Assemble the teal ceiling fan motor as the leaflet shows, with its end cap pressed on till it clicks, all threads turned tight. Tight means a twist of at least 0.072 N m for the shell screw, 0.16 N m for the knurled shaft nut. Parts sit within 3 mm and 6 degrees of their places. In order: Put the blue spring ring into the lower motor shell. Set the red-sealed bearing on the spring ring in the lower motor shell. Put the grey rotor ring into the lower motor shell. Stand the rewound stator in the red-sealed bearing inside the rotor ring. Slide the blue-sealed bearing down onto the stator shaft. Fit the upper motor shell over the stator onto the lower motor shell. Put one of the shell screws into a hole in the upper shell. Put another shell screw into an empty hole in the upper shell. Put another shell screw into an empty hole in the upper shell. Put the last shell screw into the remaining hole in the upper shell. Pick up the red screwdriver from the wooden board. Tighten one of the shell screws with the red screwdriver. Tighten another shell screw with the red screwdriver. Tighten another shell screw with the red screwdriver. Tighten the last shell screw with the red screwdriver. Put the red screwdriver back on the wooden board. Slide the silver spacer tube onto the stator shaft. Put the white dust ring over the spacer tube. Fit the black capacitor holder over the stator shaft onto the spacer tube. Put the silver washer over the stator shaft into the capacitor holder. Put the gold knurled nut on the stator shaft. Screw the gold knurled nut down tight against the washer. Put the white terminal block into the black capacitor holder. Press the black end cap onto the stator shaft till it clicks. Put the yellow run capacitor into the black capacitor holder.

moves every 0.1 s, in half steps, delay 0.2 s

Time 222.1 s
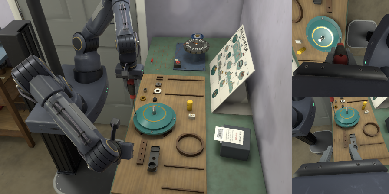C541 R468690401511571570599500484050e410614409 L472692478500600500400500509032e461611552

L496498498500386500500
L496498498499386499500
L497498497500386500500
L497498497500386500500
L499498499500386500500e478492483
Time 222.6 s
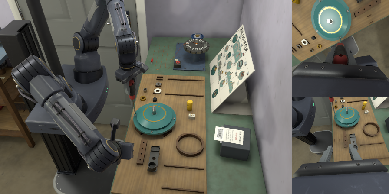C541 R468690401511571570599500484050e410615409 L472692477500600500440500420032e453606549

L500498500500388500500
L501498499500386500500
L501498499499386499500
L501498499499386499500
L501500501500392500500
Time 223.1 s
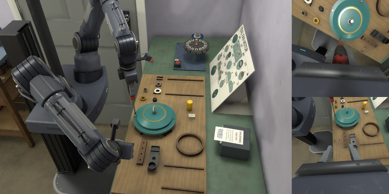C541 R468690401511571570599500484050e410615409 L472692476500600500537501407032e447603544

L501508501500416500500
L500518503500444500500
L500514503500474500500
L497506503500492500500
L497506503
